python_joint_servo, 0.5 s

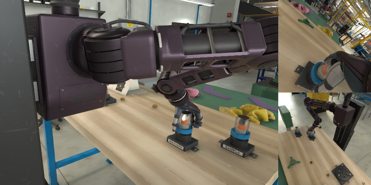R joints 102 42 -128 140 37 -81 121, 402 -129 70, 0 0 -100, 98 -20 0, 75, tips 12 -6 104, 17 82 105, 3 81 105, -10 80 102, -23 79 90. Torso joints 687. Base. Camera -154 -488 380, 65 70 -29, 74 -67 4
arm.servo_j([1.777, 0.736, -2.238, 2.439, 0.644, -1.411, 2.116])
arm.gripper.move(0.075)
arm.move_thumb(0.012, -0.006, 0.104)
arm.move_index(0.017, 0.082, 0.105)
arm.move_middle(0.003, 0.081, 0.105)
arm.move_ring(-0.010, 0.080, 0.102)
arm.move_little(-0.023, 0.079, 0.090)
torso.move(0.687)
base.move(0.000, 0.000, 0.000)

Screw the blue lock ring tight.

arm.servo_j([1.902, 0.862, -2.273, 2.479, 0.642, -1.191, 1.803])
arm.gripper.move(0.081)
arm.move_thumb(0.012, -0.008, 0.104)
arm.move_index(0.018, 0.087, 0.105)
arm.move_middle(0.003, 0.087, 0.105)
arm.move_ring(-0.010, 0.087, 0.102)
arm.move_little(-0.023, 0.086, 0.087)
